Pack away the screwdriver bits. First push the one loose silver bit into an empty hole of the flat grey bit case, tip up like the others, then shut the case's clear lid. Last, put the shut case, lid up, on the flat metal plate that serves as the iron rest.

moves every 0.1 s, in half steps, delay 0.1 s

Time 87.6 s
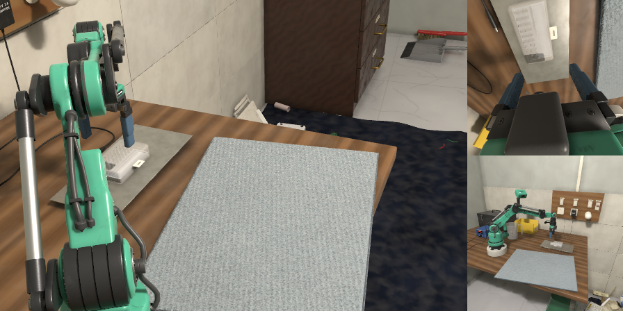C533 R444633465500600500591500459076

done
